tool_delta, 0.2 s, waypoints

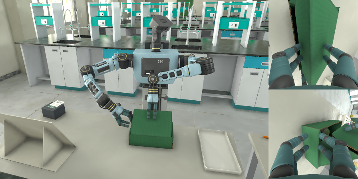R -36 696 1080, 73 67 -12, 67 -74 -9, 26, tips 18 -20 131, 19 22 132, -19 21 132, -19 -20 131. L 103 628 1047, -4 95 -31, -14 -31 -94, 57, tips 18 36 131, 19 -37 130, -19 -37 131, -19 36 131. Base. Camera 771, 0 40 92, 100 1 0

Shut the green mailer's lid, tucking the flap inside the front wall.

R501498504501501500485t500500500i500491498m500495499r500500500 L500495514499500500499t500500500i500502500m500502500r500501500 B500500500
